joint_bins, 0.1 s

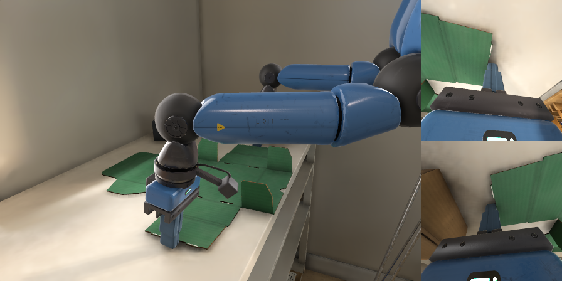R joints -7 8 84 -1 -81 6, 521 -168 16, 18 0 -98, -1 100 0, 0. L joints 21 11 79 3 -81 -21, 513 372 15, 17 1 -99, -1 100 0, 0. Torso joints 815. Base. Camera 250 724 342, 42 -85 -32, -90 -44 -3

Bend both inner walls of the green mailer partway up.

126 129 126 128 129 130 0 126 128 127 128 128 130 0 128 128 128 128
